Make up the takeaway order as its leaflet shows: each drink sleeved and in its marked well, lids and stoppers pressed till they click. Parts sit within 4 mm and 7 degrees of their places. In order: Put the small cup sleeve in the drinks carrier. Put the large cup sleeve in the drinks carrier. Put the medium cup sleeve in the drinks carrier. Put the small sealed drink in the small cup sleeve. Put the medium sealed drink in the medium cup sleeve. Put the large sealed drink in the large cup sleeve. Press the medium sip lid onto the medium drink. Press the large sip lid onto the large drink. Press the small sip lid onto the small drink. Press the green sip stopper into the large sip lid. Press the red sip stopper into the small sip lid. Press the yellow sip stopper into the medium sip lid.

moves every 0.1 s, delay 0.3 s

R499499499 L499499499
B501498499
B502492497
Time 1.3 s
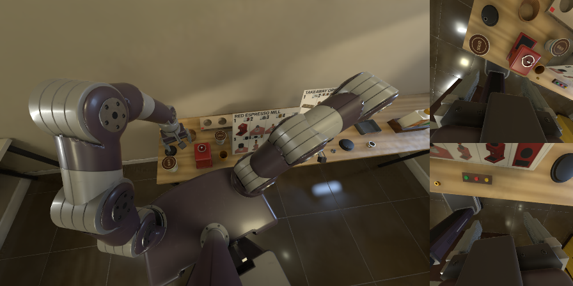C563 R611680328500600500590500543094e583560310 L460658325500600500590500543094e454544284

L500500500 B503484494
B505475490
B508467487
B509460485
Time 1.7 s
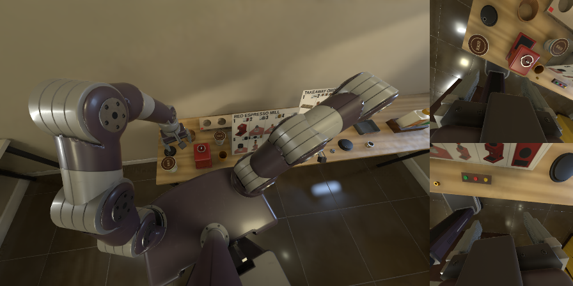C563 R612679328500600500590500543094e585561311 L461658326501600500590500543094e456544285

B510454482
B511447479
B512443478
B513439476
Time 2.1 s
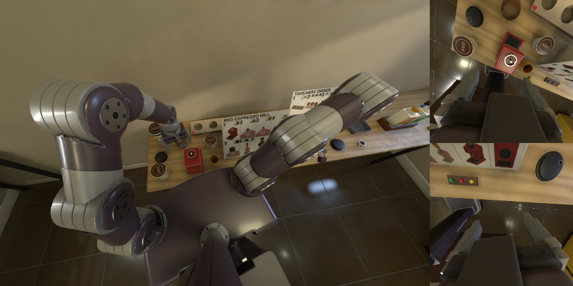C563 R611680328500600500590500543094e584561311 L461658325500600500590500543094e455544284

B514436475
B514434474
B514434474
B514434474
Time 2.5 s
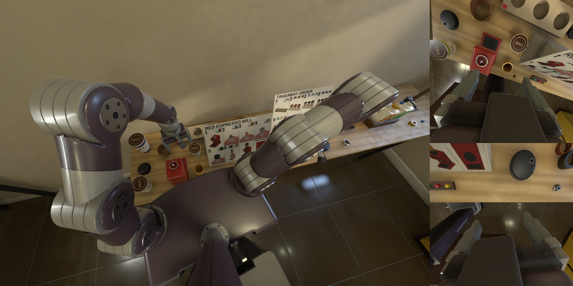C563 R611680328500600500590500543094e584561311 L460658325500600500590500543094e455544284

B514435475
B513438476
B512443478
B511447480
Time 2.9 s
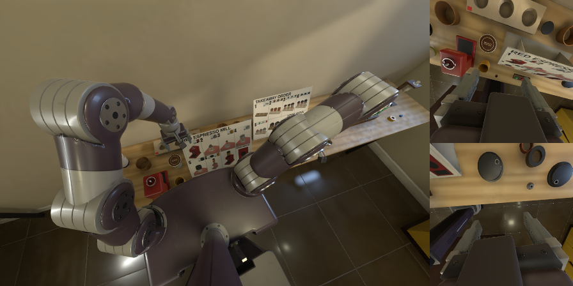C563 R611680327500600500590500543094e583560310 L460658325500600499590500543094e454544283

B510452482
B509460484
B508467487
B506474490
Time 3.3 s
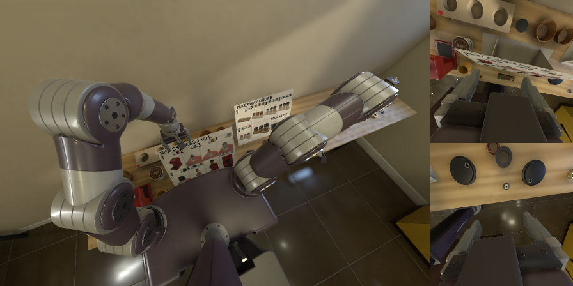C563 R610680327500600500590500543094e582560310 L460658325500600499590500543094e454544283

B504482493
B502491496
hold
hold
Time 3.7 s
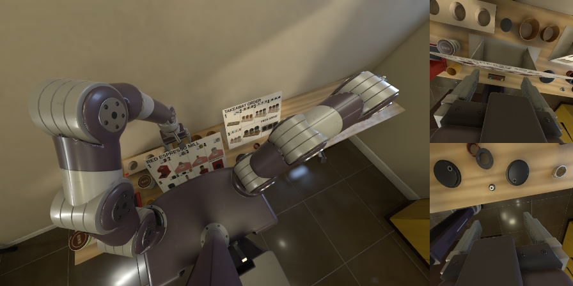C563 R610680327500600500590501543094e582560309 L459658325500600499590500543094e453544283

hold
hold
hold
hold
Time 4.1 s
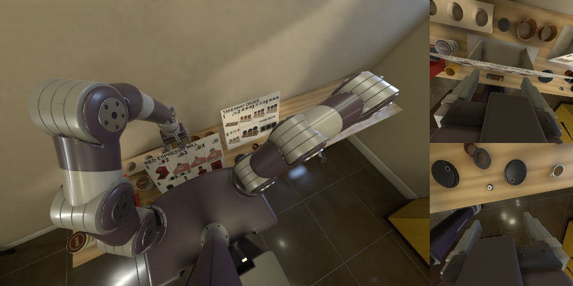C563 R611680328500600500590500543094e584560311 L460658325500600500590500543094e455544284

hold
hold
B500499499
B500490494
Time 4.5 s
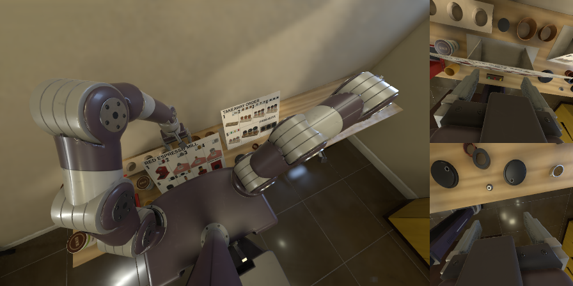C563 R611680327500600500590500543094e583560310 L460658325500600499590500543094e454544284

B501476486
B501464478
B501459475
B501462477
